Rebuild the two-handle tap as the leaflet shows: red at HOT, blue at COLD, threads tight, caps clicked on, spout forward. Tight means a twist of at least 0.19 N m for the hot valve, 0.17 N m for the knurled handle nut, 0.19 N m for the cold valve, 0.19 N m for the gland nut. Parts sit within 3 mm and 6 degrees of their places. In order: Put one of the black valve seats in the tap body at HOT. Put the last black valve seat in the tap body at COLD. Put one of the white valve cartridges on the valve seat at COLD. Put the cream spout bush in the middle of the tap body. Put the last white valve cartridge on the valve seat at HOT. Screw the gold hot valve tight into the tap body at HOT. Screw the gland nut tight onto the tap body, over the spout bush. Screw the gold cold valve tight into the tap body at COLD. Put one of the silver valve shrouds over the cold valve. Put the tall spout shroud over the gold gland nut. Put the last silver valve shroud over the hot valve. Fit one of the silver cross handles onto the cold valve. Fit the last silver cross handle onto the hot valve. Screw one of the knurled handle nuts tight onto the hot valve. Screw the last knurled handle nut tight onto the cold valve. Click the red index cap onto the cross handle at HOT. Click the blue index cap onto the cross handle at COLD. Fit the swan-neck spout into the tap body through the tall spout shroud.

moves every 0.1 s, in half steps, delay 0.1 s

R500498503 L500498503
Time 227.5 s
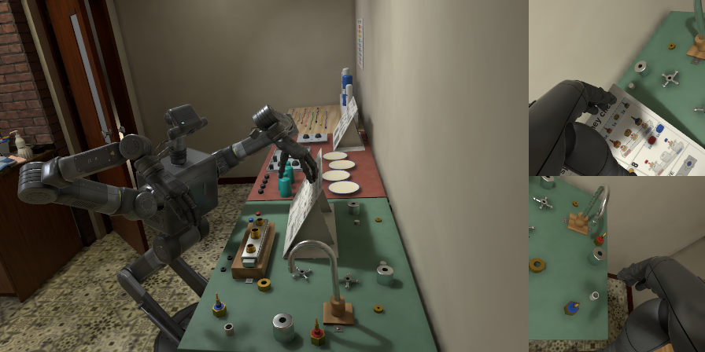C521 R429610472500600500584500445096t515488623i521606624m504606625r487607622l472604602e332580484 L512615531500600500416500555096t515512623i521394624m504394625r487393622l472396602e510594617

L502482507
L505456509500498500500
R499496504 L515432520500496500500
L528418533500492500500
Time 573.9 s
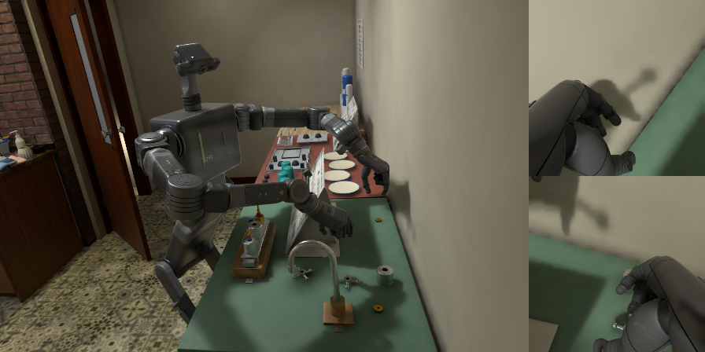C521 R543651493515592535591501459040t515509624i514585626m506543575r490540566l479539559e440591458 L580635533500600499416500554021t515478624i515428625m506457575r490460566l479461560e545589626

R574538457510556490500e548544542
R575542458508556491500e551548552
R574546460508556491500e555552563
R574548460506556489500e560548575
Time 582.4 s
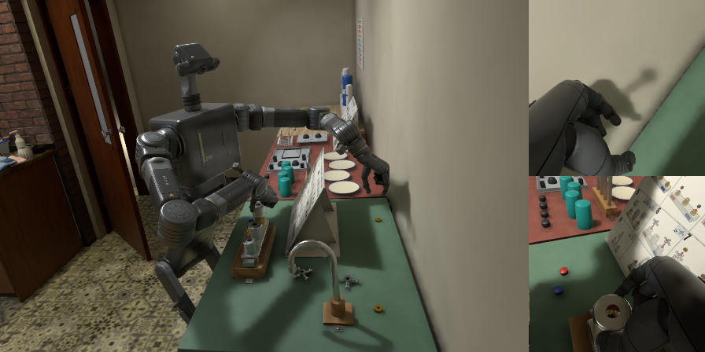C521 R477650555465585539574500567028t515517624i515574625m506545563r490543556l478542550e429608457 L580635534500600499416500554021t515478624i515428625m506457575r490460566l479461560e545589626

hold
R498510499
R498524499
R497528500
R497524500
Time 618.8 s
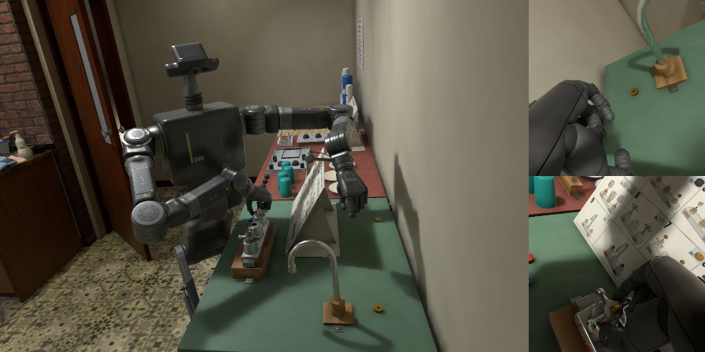C521 R476653554486595526588500548022t515521625i515574626m506544574r490541565l479539559e403616478 L548636497500600500483500599022t517479606i517427608m506456574r490459566l479461560e562584597

Rt500473500i500524500r500499501
Rt500472498i500525498
Rt500481497i500517497
hold
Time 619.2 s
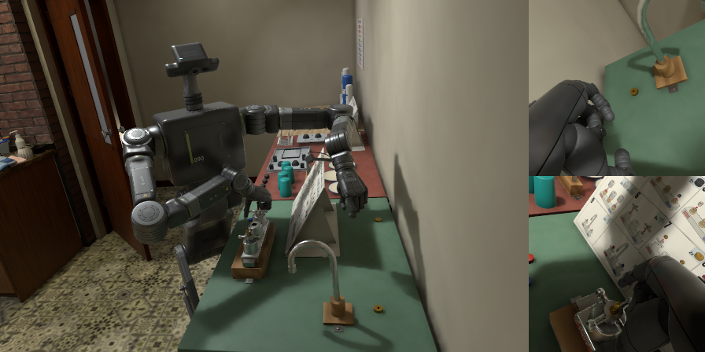C521 R476653554486595526588500548064t515493624i515601625m506544574r490540566l479539559e403616478 L548636497500600500483500599022t517479606i517427608m506456574r490459566l479461560e562584597

hold
hold
R493478492498500499500t500503501i500491502 L508494519500486500500
R488458477t500509501i500485502 L521492540500468500500
R475452449494500498500t500511501i500484497 L533498560500454500500
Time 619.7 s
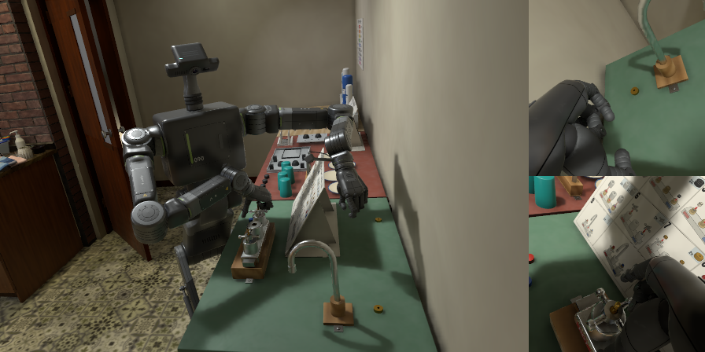C521 R476652554486596526588500548070t515488623i515604624m506544574r490540566l479539559e403615477 L549635498500600500479500598022t517479606i517427608m506456574r490459566l479461560e562584599

R462458420493500497500t500511500i500488492 L539508573500444500500
R456464405493500497500t500509497i500489485 L541516577500440500500
R454470398493500497500t500511491i501489486 L542520575501440498500
R454476398491498495500t501513483i502490491 L543522574501440498500
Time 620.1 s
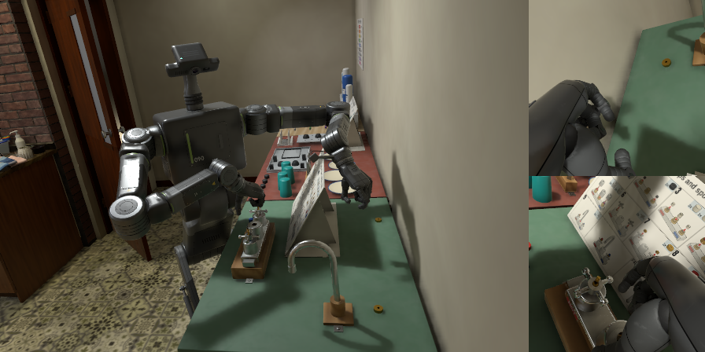C521 R468642536488597521588500548043t515504623i515581613m506544574r490540566l479539559e386605470 L558638514500600499440501580022t517479606i517427608m506456574r490459566l479461560e561583612

R454478398491498495500t501510486i501497497 L544524576502440501500
R454480398493500497500t501509491i501497499 L544526576502442501500
R454482395493500497500t499501502i500495499m500500499 L544530576501442498500
R454484395493500497500t500500499i500498500m499500500 L543532574501442498500
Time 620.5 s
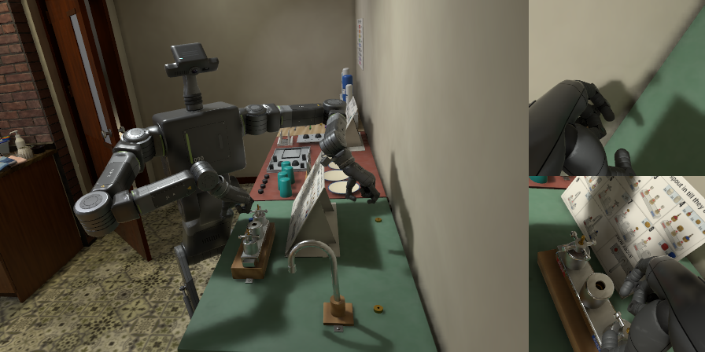C521 R460638517491598516588500548027t516517608i517575608m506544574r490540566l479539559e371600469 L567642528500600499415500552022t517479606i517427608m506456574r490459566l479461560e560583619

R454486398491500495500t500502498 L540532571500442500500
R455488397491500495500t501508496i501496499m500500499r500500499l500501499 L540536571500442500500
R454490398493500497500t500499499i500501500m501500500r500500501l500500501e446478513 L542540572502444501500
R454492398493500497500t500499500i500501500l500500501e454476512 L541542570503444500500
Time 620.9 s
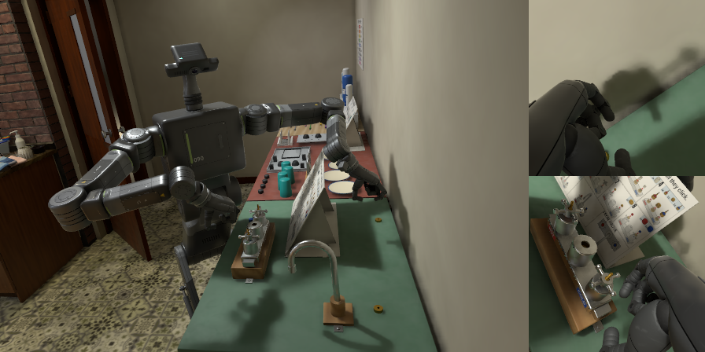C521 R450635495495599510588500548022t516520606i517571607m506544574r490540566l479539559e356596471 L576650543500600499401500512022t517479606i517427608m506456574r490459566l479461560e559583623

R454492395491500495500t500499501i499503501m500500501r500500501e462482513 L541546570501444498500
R454494395491500495500 L538550567500446500500
R455496399491500495500t500501500 L537556566500450500500
R461504414491500498500 L535566559501454498500
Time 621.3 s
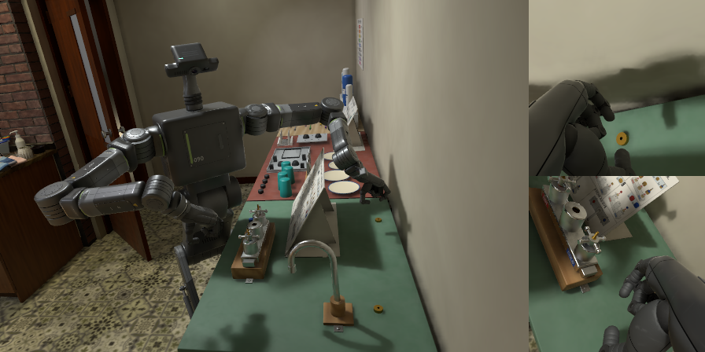C521 R441634473499600504588499548023t516520607i517572608m506544574r490540566l479539560e347592474 L585660558500600499404500472022t517479606i517427608m506456574r490459566l479461560e558583625

R472508436494500498500 L529572550501460498500
R483506463 L519572534500472500500
R493502487 L509560518500486500500
L502534507
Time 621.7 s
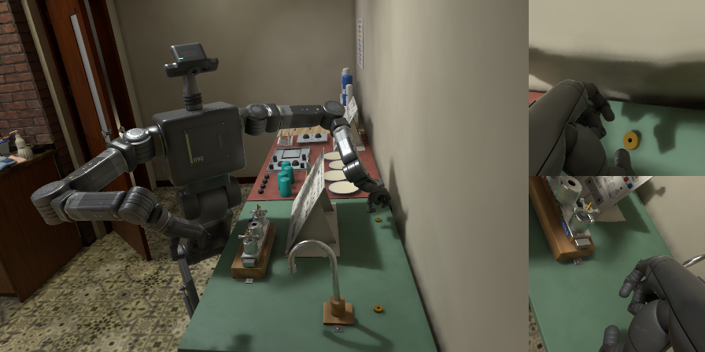C521 R434635459501600500588499548023t516521607i517573608m506544574r490540566l479539560e344592476 L592677569500600499417500445022t517479606i517427608m506456574r490459566l479461560e559589621

hold
hold
hold
L498498499
hold
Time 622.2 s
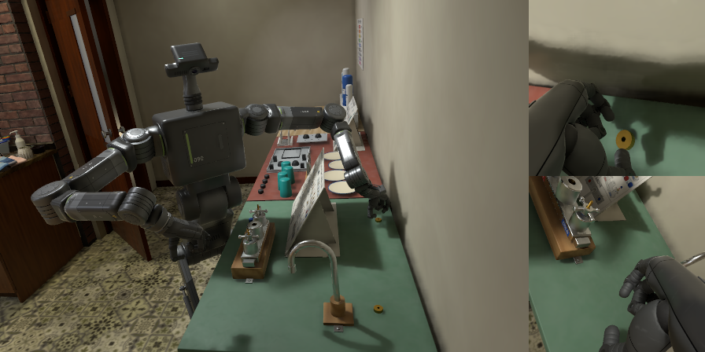C521 R434635459500600500588500548023t516521607i517573608m506544574r490540566l479539560e344592475 L592680569500600500417500444022t517479606i517427608m506456574r490459566l479461560e559589620

L497506503
L495520509e501502496
L494530511e503504487
L496528505e502510488
